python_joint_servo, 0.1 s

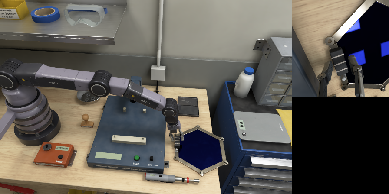R joints 2 87 30 0 50 88, 673 -18 42, 24 0 -97, 97 1 24, 32. Camera 594 -647 887, -7 72 -69, 100 10 0
arm.servo_j([0.027, 1.513, 0.516, 0.002, 0.871, 1.535])
arm.gripper.move(0.032)

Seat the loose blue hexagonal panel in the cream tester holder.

arm.servo_j([0.027, 1.538, 0.491, 0.002, 0.870, 1.536])
